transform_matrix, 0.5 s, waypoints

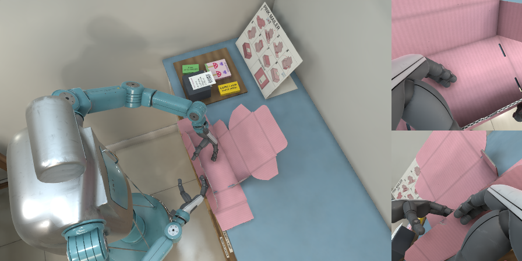R 394 -43 75, 14 99 -5, 97 -14 -17, 77, tips 15 0 125, 21 93 126, 5 92 126. L 480 37 58, -54 -59 -60, -76 4 65, 96, tips 15 12 123, 21 -105 124, 5 -108 125. Base. Camera 329 -442 1354, 11 43 -90, 94 -33 -4
right matrix: 0.175 0.975 0.138 0.394 0.021 -0.144 0.989 -0.043 0.984 -0.170 -0.046 0.075; gripper: 0.077; thumb: 0.015 0.000 0.125; index: 0.021 0.093 0.126; middle: 0.005 0.092 0.126
left matrix: 0.362 -0.760 -0.539 0.480 -0.803 0.039 -0.595 0.037 0.473 0.648 -0.596 0.058; gripper: 0.096; thumb: 0.015 0.012 0.123; index: 0.021 -0.105 0.124; middle: 0.005 -0.108 0.125
base: 0.000 0.000 0.000

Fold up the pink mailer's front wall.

right matrix: 0.178 0.975 0.136 0.330 0.024 -0.143 0.989 -0.087 0.984 -0.173 -0.049 0.049; gripper: 0.078; thumb: 0.015 0.000 0.124; middle: 0.004 0.094 0.126
left matrix: 0.374 -0.737 -0.563 0.475 -0.808 0.039 -0.588 0.038 0.455 0.674 -0.581 0.049; thumb: 0.015 0.011 0.123; middle: -0.003 -0.121 0.122
